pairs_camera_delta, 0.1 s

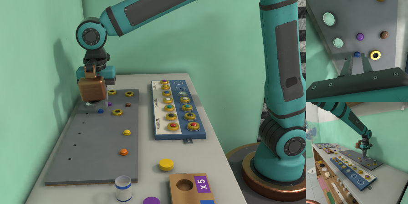R -171 7 884, 1 91 42, 100 -3 2, 26. Camera 414, -2 -91 -42

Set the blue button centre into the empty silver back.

position x=+0 y=+11 z=+6 rotation rx=-0.1 ry=-0.1 rz=+0.0
